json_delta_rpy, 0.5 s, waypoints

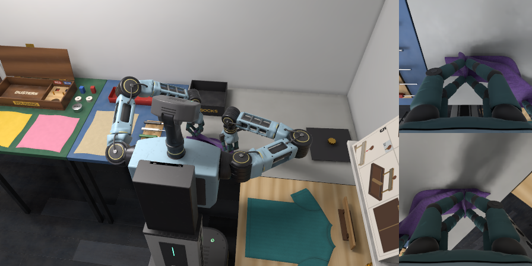R 343 -178 64, 0 0 -100, -83 -55 0, 0, tips 18 -10 131, 19 6 131, -19 7 132, -19 -8 132. L 438 3 65, 0 -1 -100, 1 -100 1, 0, tips 19 7 132, 19 -8 132, -19 -7 132, -19 8 132. Base. Camera -669 -230 1279, 66 13 -74, 15 -99 -3

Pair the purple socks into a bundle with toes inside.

{"right": {"position": {"x": -15.4, "y": 13.0, "z": -40.2}, "rotation": {"roll": 0.1, "pitch": 0.1, "yaw": 0.0}, "thumb": {"thumb_x": -0.1, "thumb_y": 31.4, "thumb_z": -21.6}, "index": {"index_x": 0.0, "index_y": -40.7, "index_z": -35.8}, "middle": {"middle_x": 0.0, "middle_y": -42.8, "middle_z": -36.9}, "ring": {"ring_x": 0.0, "ring_y": 43.5, "ring_z": -37.7}}, "left": {"position": {"x": -18.9, "y": 3.8, "z": -39.9}, "rotation": {"roll": 0.0, "pitch": 0.2, "yaw": 0.0}, "thumb": {"thumb_x": -0.2, "thumb_y": -31.5, "thumb_z": -21.8}, "index": {"index_x": 0.0, "index_y": 42.6, "index_z": -35.8}, "middle": {"middle_x": 0.0, "middle_y": 42.8, "middle_z": -36.8}, "ring": {"ring_x": 0.0, "ring_y": -44.4, "ring_z": -37.7}}, "base": {"forward": 0.1, "left": 0.0, "turn_left": 0.0}}
